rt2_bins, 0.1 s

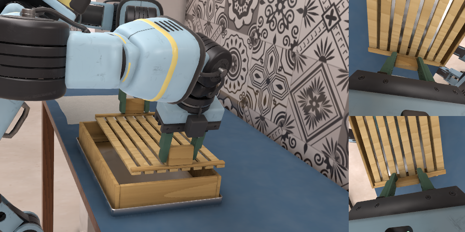R 339 -406 103, 1 32 -95, 100 0 1, 49. L 341 -112 99, 0 1 -100, -100 -1 0, 50. Base. Camera 4 -1158 453, 37 87 -32, 93 -36 9

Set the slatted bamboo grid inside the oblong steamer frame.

0 126 128 128 128 128 128 163 125 128 128 128 128 128 163 128 128 128
